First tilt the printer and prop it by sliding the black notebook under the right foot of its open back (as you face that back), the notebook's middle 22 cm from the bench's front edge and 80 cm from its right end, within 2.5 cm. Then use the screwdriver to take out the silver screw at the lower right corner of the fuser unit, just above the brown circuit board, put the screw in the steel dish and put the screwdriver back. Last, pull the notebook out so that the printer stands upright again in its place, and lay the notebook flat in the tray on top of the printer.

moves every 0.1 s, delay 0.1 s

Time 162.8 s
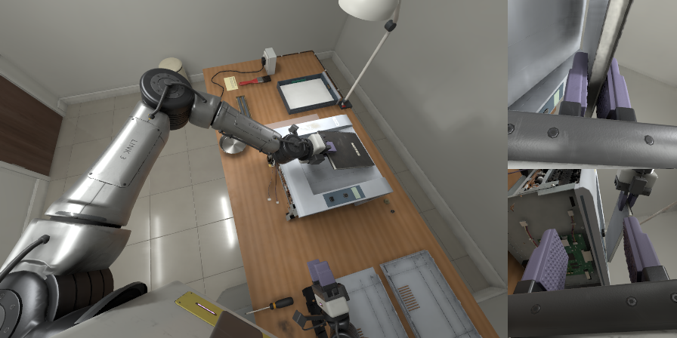C566 R547642244475501597500400501055e628604177 L567626330590538523536407510013e453573330 E524566

L501510500
L501509500500500500532
L501508500499500502500
L500506501498500505540
L500510500498500509540
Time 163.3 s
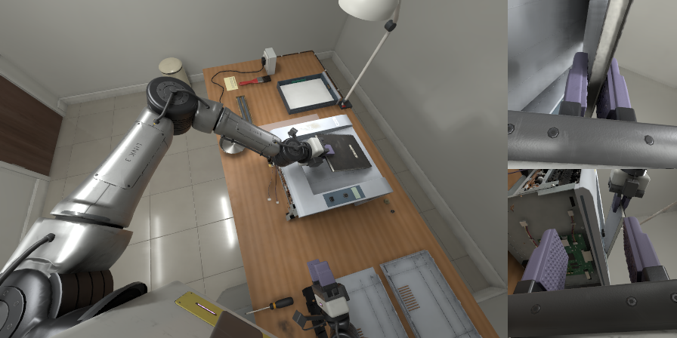C566 R547642244475501597500400501055e628604177 L567630330589538524537407510013e453577329 E524566

L502509501498500511540
L502512501497500512540
L502513501497500512539
L502514500497500511500
L502513500497500511526
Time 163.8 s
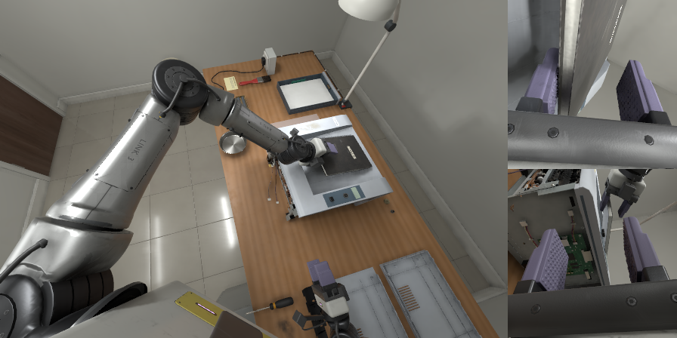C566 R547642244475501597500400501055e628604177 L568636330581555521553416514059e463565327 E524566

L501512500497500512500
L499511500497500512500
L498511500497500511500
L497510500498500511500
L498508499498500510500
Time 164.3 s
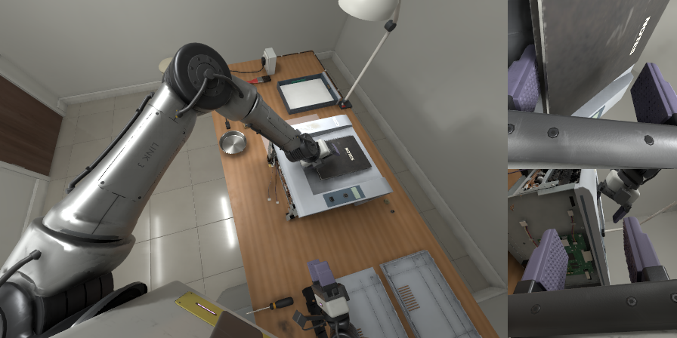C566 R547642244475501597500400501055e628604177 L568643330568572517569430519085e480552319 E524566

L498505500498500508500
L498504500498500507500e513493491
L498503500499499507500e507498496
L499502500499500506500e505499497
L499502499498500506500e506499496
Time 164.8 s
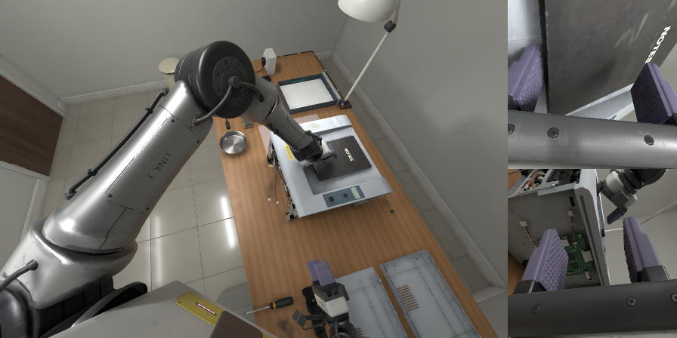C566 R547643244475501597500400501055e628605178 L567646330558580516577440520085e486549314 E524566

L499501500498500506500e504499497
L498501499498500507500
L496500498498500508500
L494496498498500506500
L493492498499500503500
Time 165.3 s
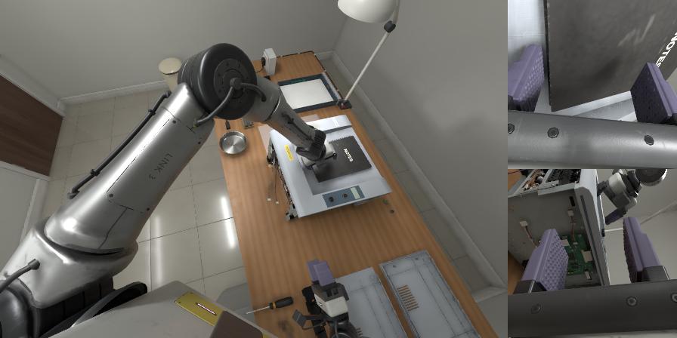C566 R547643244475501597500400501055e628605178 L566647330548587513584450522085e486550315 E524566

L495493498
hold
hold
hold
L499493500e491500505
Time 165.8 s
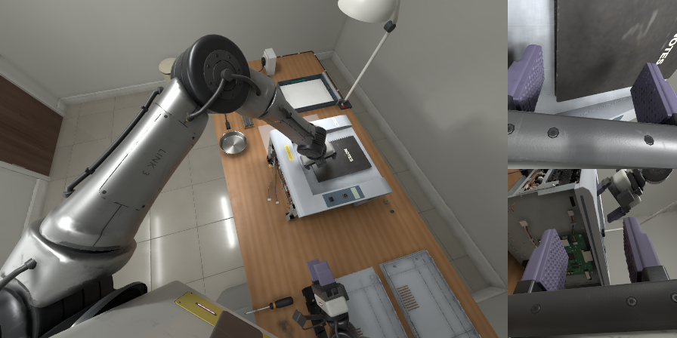C566 R547643244475501597500400501055e628605178 L564645329546588512585452523085e484548316 E524566

L497485500500500500509e484499509
L492475499e476492511
L487470497e469490513
L478466494e460490516
L469467492e452493517
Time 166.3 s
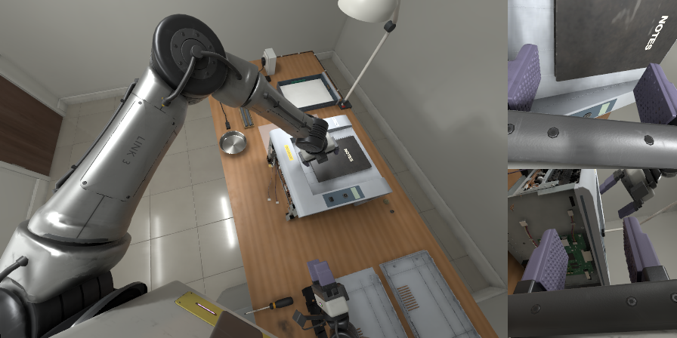C566 R547643244475501597500400501055e628605178 L560634328546588513585452523094e475545320 E524566

L465467491e450491514
L464468491e455482507
L466469491e463476501
L470473492
L477480493
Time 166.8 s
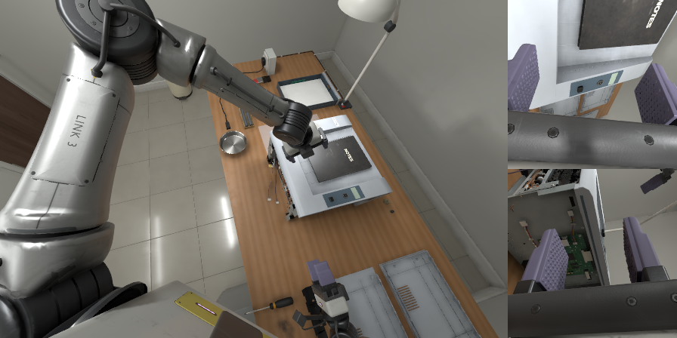C566 R547643244475501597500400501055e628605178 L543617324546588513585452522094e452538325 E524566

L484487495
L492494497
L497498499
hold
hold
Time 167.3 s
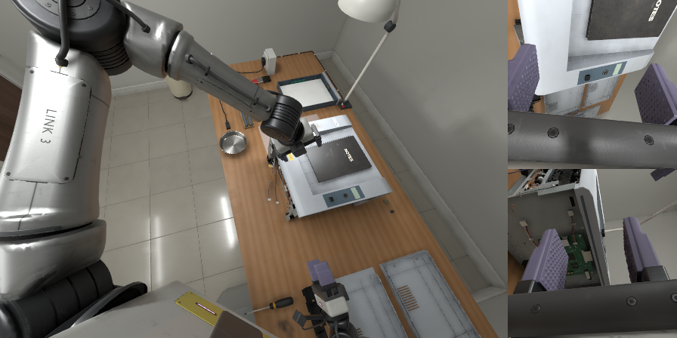C566 R547643244475501597500400501055e628605178 L537612322546588512585452523094e444533324 E524566

hold
hold
hold
hold
hold
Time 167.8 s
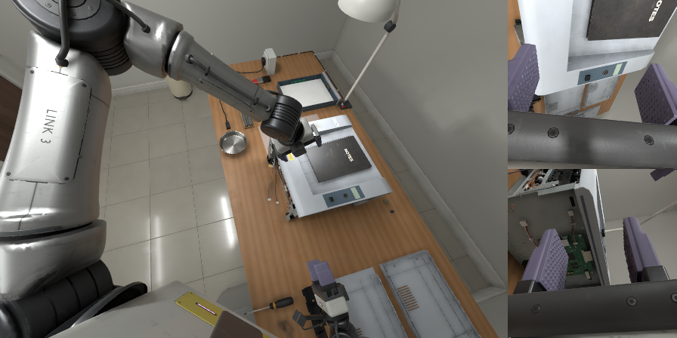C566 R547643244475501597500400501055e628605178 L537612322546588512585452523094e444533324 E524566

hold
hold
hold
hold
hold
